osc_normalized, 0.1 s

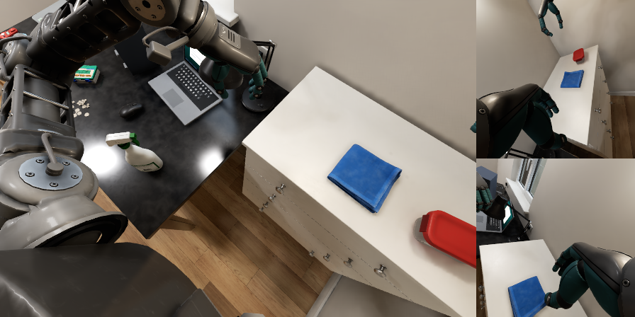R 537 -118 556, -1 0 -100, 76 65 -1, 44, tips 15 17 124, 21 76 125, 4 76 125, -13 77 121. L 393 245 460, 1 -1 -100, -74 67 -1, 44, tips 15 -17 124, 21 -76 125, 4 -76 125, -13 -76 122. Base. Head 47 69. Camera 198 40 805, 25 26 -93, 73 -69 0

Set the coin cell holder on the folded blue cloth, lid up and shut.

[0.000, 0.000, 0.000, 0.000, 0.000, 0.000, 0.08, 0.000, 0.000, 0.000, 0.000, 0.000, 0.000, 0.000, 0.000, 0.000, 0.000, 0.000, 0.000, 0.000, 0.000, 0.000, 0.000, 0.000, 0.000, 0.09, 0.000, 0.000, 0.000, 0.000, 0.000, 0.000, 0.000, 0.000, 0.000, 0.000, 0.000, 0.000, -0.008, 0.131, 0.041, 0.000, 0.000]
